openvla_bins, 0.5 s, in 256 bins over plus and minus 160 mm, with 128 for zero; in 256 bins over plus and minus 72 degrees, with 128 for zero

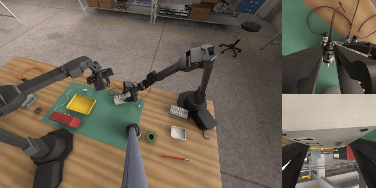R -129 24 691, -80 45 39, 25 85 -47, 56. L -217 -63 616, 16 43 89, 91 -40 3, 14. Camera 649, 0 -49 -87

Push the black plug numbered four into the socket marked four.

128 128 128 128 128 128 175 150 150 194 128 131 133 15
